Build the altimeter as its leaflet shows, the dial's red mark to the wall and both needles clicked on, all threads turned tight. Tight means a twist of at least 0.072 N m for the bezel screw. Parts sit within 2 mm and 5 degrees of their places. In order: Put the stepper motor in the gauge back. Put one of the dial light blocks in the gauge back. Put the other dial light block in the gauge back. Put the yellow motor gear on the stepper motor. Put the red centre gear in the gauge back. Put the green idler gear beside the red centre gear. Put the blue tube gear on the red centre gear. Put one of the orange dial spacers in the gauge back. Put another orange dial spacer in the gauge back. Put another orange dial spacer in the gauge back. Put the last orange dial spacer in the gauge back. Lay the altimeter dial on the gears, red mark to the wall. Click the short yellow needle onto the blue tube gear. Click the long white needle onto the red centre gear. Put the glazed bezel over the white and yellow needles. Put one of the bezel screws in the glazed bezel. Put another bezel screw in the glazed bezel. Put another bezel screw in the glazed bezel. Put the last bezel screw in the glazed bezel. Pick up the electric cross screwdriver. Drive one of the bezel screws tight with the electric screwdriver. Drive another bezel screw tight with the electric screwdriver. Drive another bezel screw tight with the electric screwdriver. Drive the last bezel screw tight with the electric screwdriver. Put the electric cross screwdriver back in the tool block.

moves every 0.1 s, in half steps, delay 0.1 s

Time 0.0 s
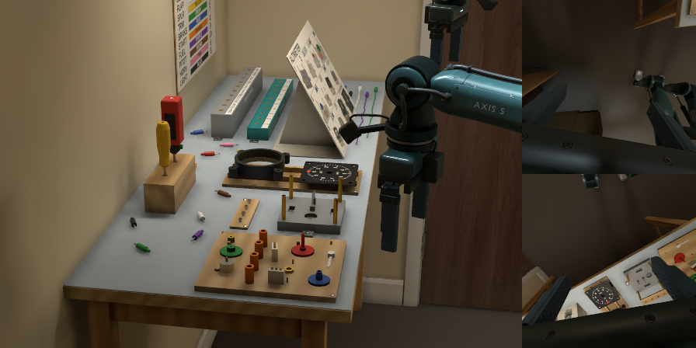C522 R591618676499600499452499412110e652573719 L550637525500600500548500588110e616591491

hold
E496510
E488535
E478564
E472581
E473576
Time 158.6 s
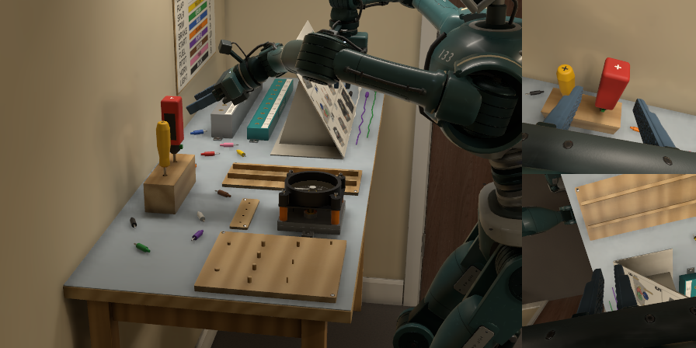C522 R546651751500600501401500517016e595603806 L460652720415550515517499599070e527605642

hold
L500498498
hold
hold
L477514506e505508515
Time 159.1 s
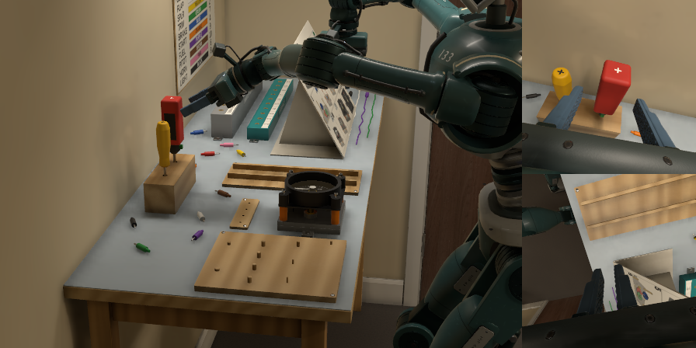C522 R546651751500600501401500517016e595603806 L456654721415550515517500599070e527607644

L454526514500502500500
L448530517
L452528514498502500500
L459524509
L467520508
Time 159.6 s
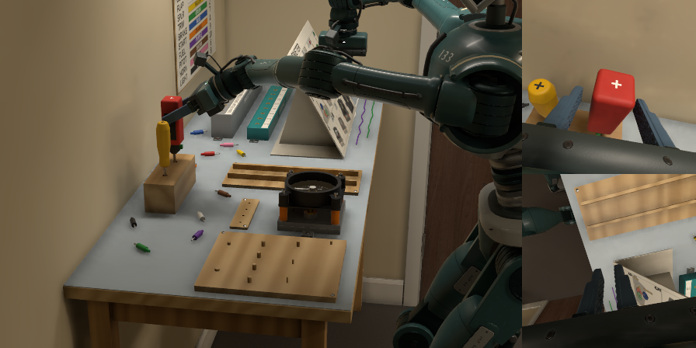C522 R546651751500600501401500517016e595603806 L444660724415550515518501598070e529615651

L480512503
hold
hold
L500498500500500500460
L500500500500500500460
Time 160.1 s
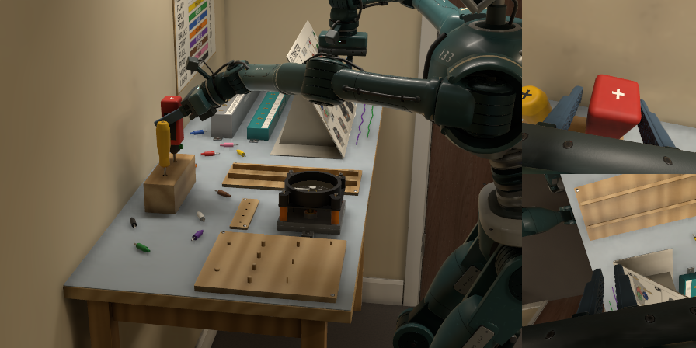C522 R546651751500600501401500517016e595603806 L441662725415550516518500598070e530620656

L500500500500500500462
L500500500
hold
hold
hold
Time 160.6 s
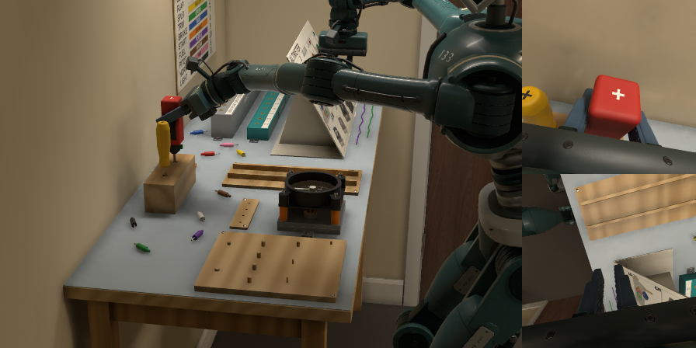C522 R546651751500600501401500517016e595603806 L441662725415550516518501598042e530620656

hold
L500466500
L500432500
L500412500
L502416500e505454495
L507420495e502450487
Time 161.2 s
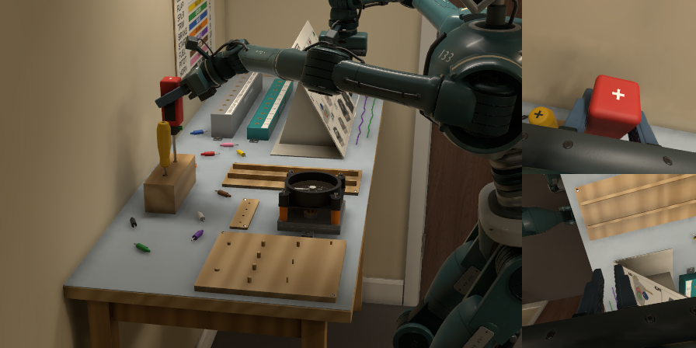C522 R546651751500600501401500517016e595603806 L441648725415550516518501598042e530614654

L514428487502502500500e497450470
L523450480500514500500
L534474476500526502500
L547490467500532502500
L558496459500534500500
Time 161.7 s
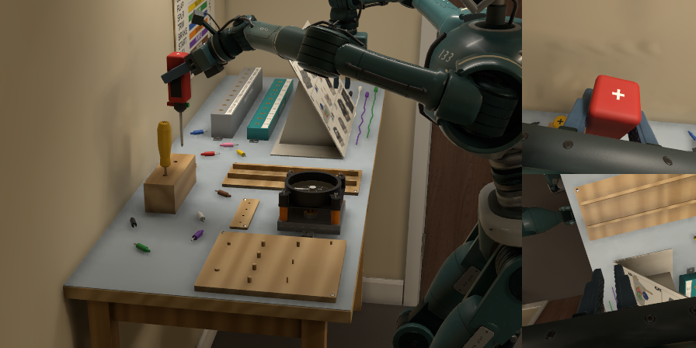C522 R546651751500600501401500517016e595603806 L446635721417550524528501596042e528602642

L563500456502536500500e498478385
L563502456502536500500
L563502456500536500500
L564502458500536500500
L564500458500536500500e522494415
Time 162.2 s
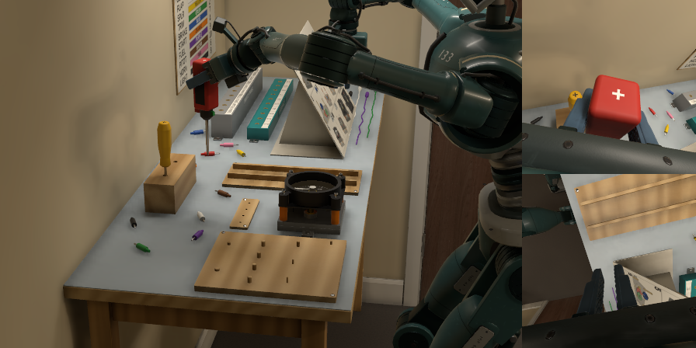C522 R546651751500600501401500517016e595603806 L465636708431549552560500580042e528597611

L565500456500536500500e528490418
L567502454500536500500e533490421
L567504454500536500500e538488428
L565502454500536498500e542484436
L565502454500536498500e540496436
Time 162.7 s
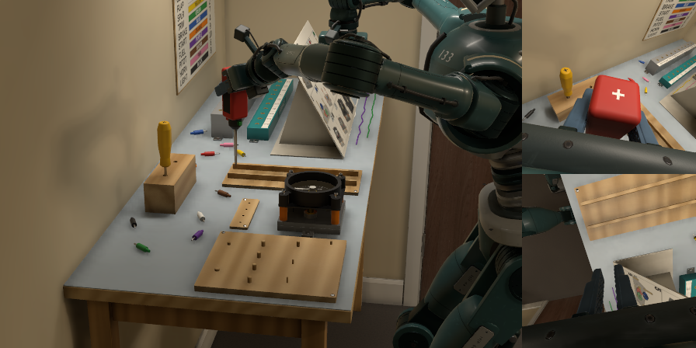C522 R546651751500600501401500517016e595603806 L481636697449550570581501558042e536595589

L565500454500534500500
L565502454500534502500
L567502454500536500500
L567502452502536500500
L561502457502534500500
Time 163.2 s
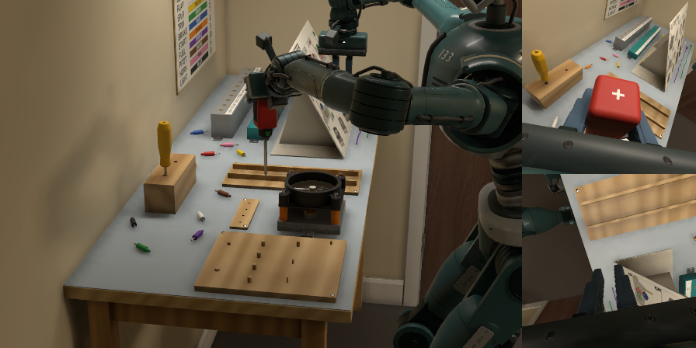C522 R546651751500600501401500517016e595603806 L499637684474550582596500529042e545604571

L549504465500528500500
L529512479500518500500
L511518492
L502514500
hold
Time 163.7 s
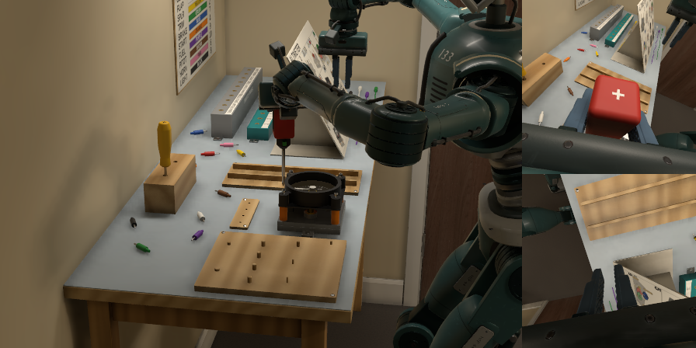C522 R546651751500600501401500517016e595603806 L510639676492550586600500509042e551614563

hold
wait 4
L502504500
L502508500
L500510500
L500508498
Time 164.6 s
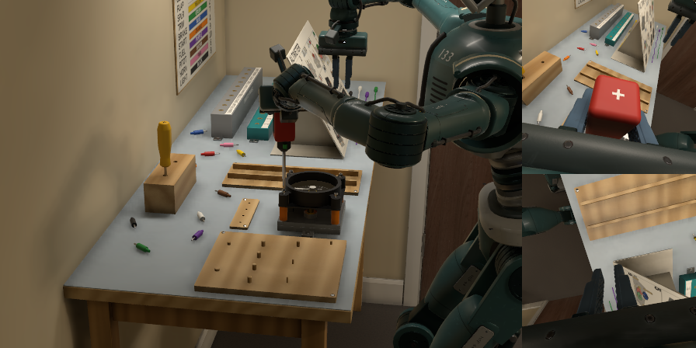C522 R546651751500600501401500517016e595603806 L510641676492550586600500509042e551615563

hold
Le502494500
L500502500
hold
R500500500
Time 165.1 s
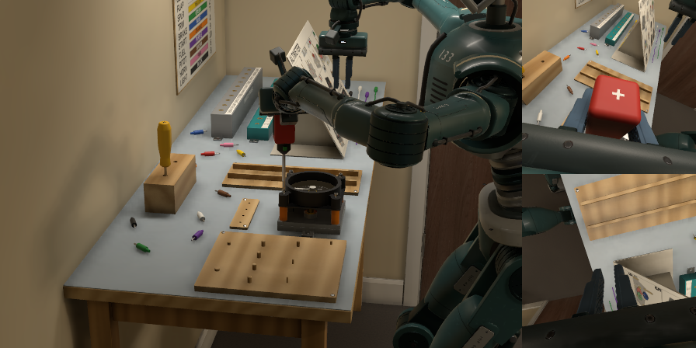C522 R546651751500600501401500517016e595603806 L510642676492550586600500509042e551614563

L500508500
L500512500
hold
L500514500
hold
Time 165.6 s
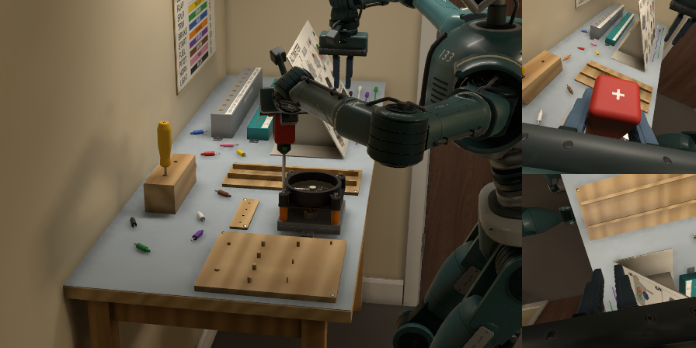C522 R546651751500600501401499517016e595603806 L510642676492550586600500509042e551614563

hold
hold
L498514500
hold
hold
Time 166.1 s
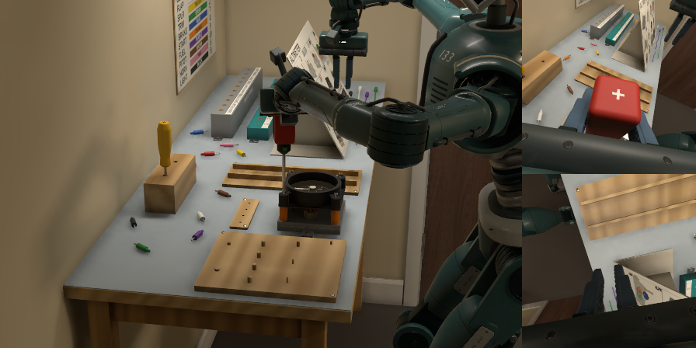C522 R546651751500600501401500517016e595603806 L510642676492549587600500509042e551614563

L500514500
hold
hold
hold
L500514500
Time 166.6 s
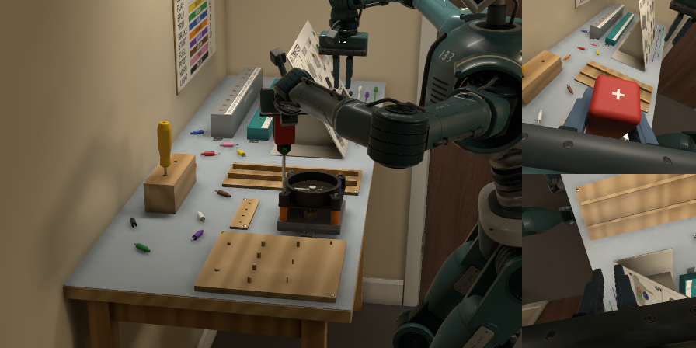C522 R546651751500600501401500517016e595603806 L510642676492549587600500509042e551615563

hold
hold
hold
L498514500
hold
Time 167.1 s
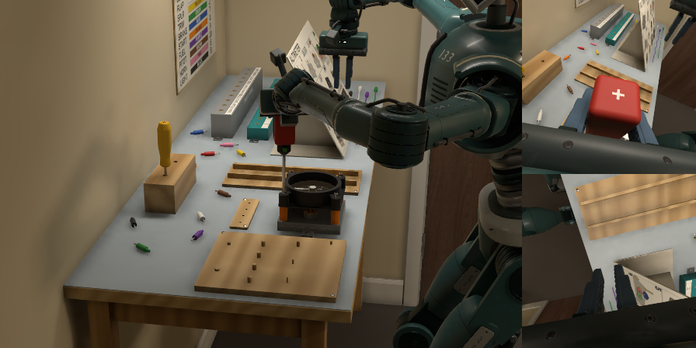C522 R546651751500600501401500517016e595603806 L510643676492549587600500509042e551615563

hold
L500514500
hold
hold
hold
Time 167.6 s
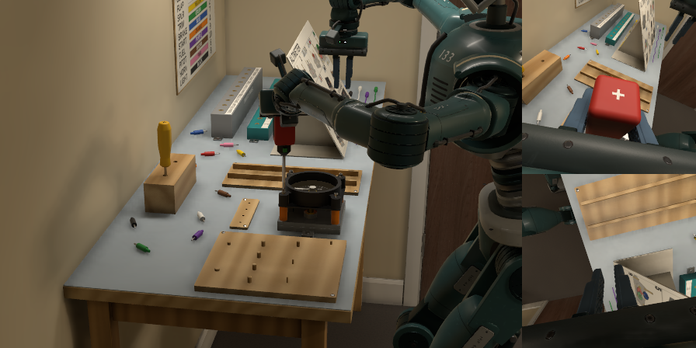C522 R546651751500600501401500517016e595603806 L510643676492549587600500509042e551615563

hold
hold
L500514500
hold
hold
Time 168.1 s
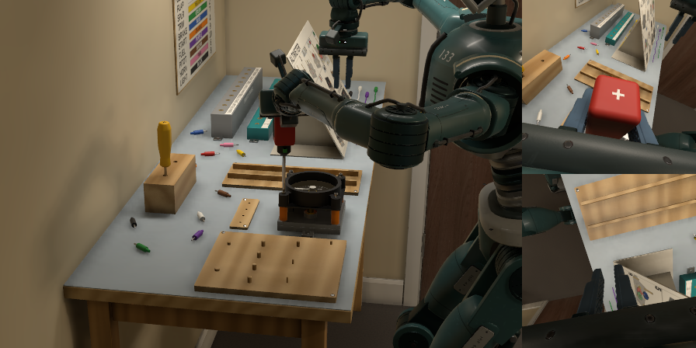C522 R546651751500600501401500517016e595603806 L510643676492549587600500509042e551615563

hold
hold
hold
hold
L500514498
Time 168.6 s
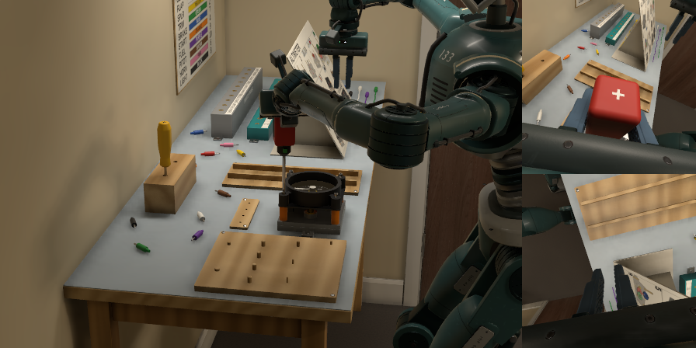C522 R546651751500600501401500517016e595603806 L510643676492549587600500509042e551615563

hold
hold
hold
L500514500
hold
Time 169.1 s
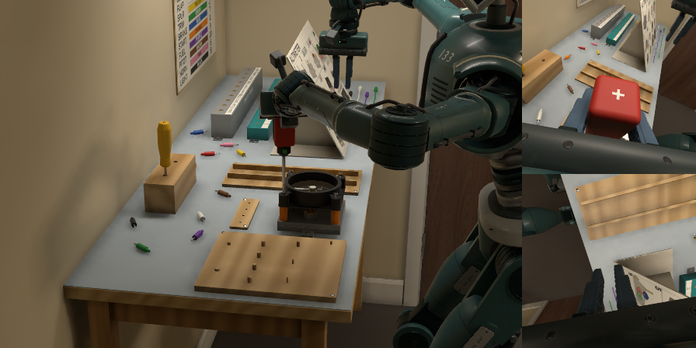C522 R546651751500600501401500517016e595603806 L510643676491549587599500510042e552615562

hold
hold
hold
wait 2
L502506498498502500500
L500498498500500500500
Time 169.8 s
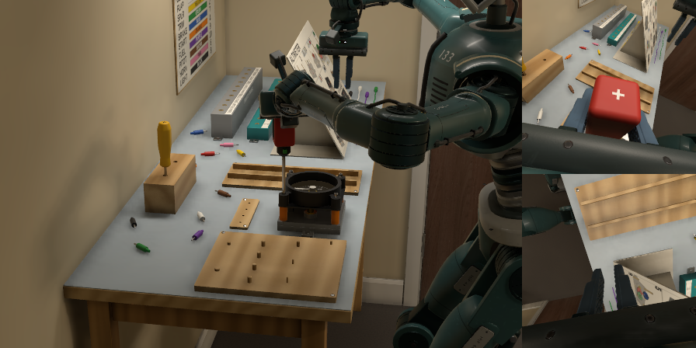C522 R546651751500600501401500517016e595603806 L509643676490549587599500511042e552615562

L500488498500500500500
L502478498
L504464497
L511452496
L542476495498510500500
